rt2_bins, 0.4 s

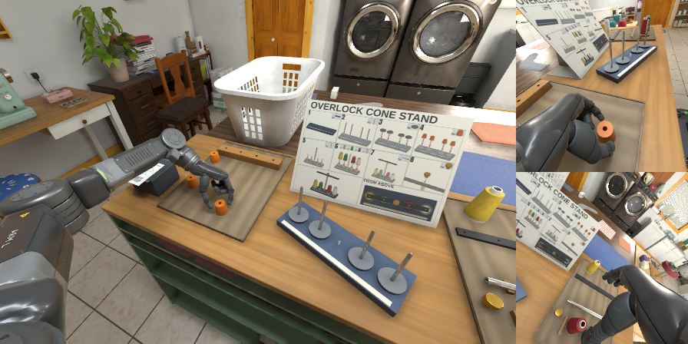R 469 -314 1115, 0 0 -100, 100 0 0, 96, tips 15 -12 123, 21 106 124, 4 106 125, -13 107 122, -28 104 102. L 480 357 842, -36 -30 -88, -64 77 0, 25, tips 15 -19 124, 16 -75 125, 6 -43 74, -10 -40 66, -21 -39 60. Base. Head 25 35. Camera 118 38 1337, 69 35 -63, 43 -90 -4

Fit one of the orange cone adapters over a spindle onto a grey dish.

0 128 128 128 128 128 128 0 128 128 128 128 128 128 128 128 128 128 128 128 128 128 128 128 128 124 128 128 128 192 128 126 128 128 130 128 128 128 128 128 128 128 128 128 128 128 128 128 128 128
